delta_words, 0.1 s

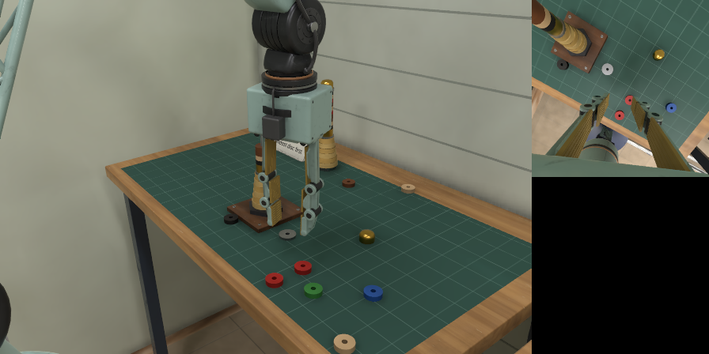R 25 442 783, -1 100 2, 84 2 -54, 57. Camera 1343, -2 42 91, 100 4 0

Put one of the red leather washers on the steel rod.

R right 17 down 29 near 24 tipnear 1 cw 1 tipright 1
